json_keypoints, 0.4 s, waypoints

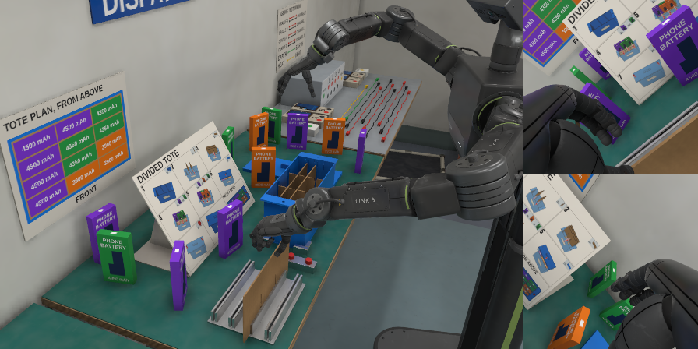R 561 -200 364, 0 0 -100, 100 0 0, 81, tips 13 -10 103, 18 89 104, 3 90 105, -11 90 102, -24 88 86. L 568 345 175, 15 -5 -99, -95 26 -16, 27, tips 12 -20 104, 20 -59 105, 6 -60 105, -8 -34 56, -18 -32 50. Base. Camera 462 1233 839, 12 -87 -47, -99 -15 2
{"right": {"points": [561.5, -200.1, 483.6, 511.1, -199.9, 363.7, 611.7, -199.8, 363.6], "thumb": [12.5, -10.4, 103.3], "index": [17.7, 89.0, 104.3], "middle": [3.3, 89.6, 105.3], "ring": [-10.5, 89.9, 102.2], "little": [-23.7, 87.8, 85.8]}, "left": {"points": [549.4, 350.6, 293.4, 545.1, 351.0, 171.1, 590.4, 338.7, 178.7], "thumb": [12.1, -19.6, 104.3], "index": [19.6, -59.3, 104.9], "middle": [5.5, -60.0, 105.2], "ring": [-8.2, -33.9, 55.6], "little": [-18.2, -32.3, 50.0]}, "base": [0.0, 0.0, 0.000]}

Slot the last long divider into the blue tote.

{"right": {"points": [561.3, -199.4, 483.8, 510.9, -199.5, 363.9, 611.5, -199.5, 363.8]}, "left": {"points": [547.7, 347.7, 245.5, 548.9, 346.6, 124.1, 583.2, 337.4, 129.9], "thumb": [12.6, -25.8, 104.3], "index": [19.6, -54.0, 105.0], "middle": [5.5, -52.5, 105.3], "ring": [-8.2, -33.9, 55.8], "little": [-18.0, -32.3, 50.1]}, "base": [0.4, 0.4, 0.000]}
